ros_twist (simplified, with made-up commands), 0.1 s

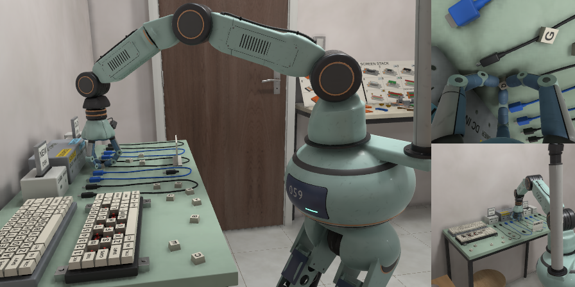R 475 -436 853, 0 0 -100, -28 96 0, 16, tips 0 -16 132, 13 7 132, -14 8 132. Base. Camera 690 659 1173, -48 -85 -23, -87 49 -2

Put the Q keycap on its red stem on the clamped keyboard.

twist: {linear: {x: 0.006, y: 0.031, z: 0.070}, angular: {x: 0.00, y: 0.00, z: -0.18}}
gripper: {position: 0.012}
thumb: {thumb_x: 0.000, thumb_y: 0.000, thumb_z: 0.000}
index: {index_x: 0.000, index_y: 0.000, index_z: 0.000}
middle: {middle_x: 0.000, middle_y: 0.000, middle_z: 0.000}
cmd_vel: {linear: {x: 0.000, y: 0.000}, angular: {z: 0.00}}
